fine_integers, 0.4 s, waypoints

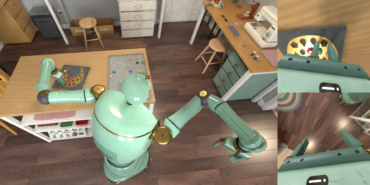R 257 -565 193, 0 0 -100, 0 100 0, 110. L 104 692 42, 2 0 -100, -17 99 0, 26. Base. Camera -139 -261 1009, 45 30 -84, 56 -83 0
25747,-56539,19328,2,-31386,5,11000,10430,69159,4203,-2640,31147,50,2623,0,0,0

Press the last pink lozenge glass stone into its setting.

25764,-56534,19323,2,-31383,2,11000,22635,62526,5805,-1018,31266,29,2622,9,-10,-2
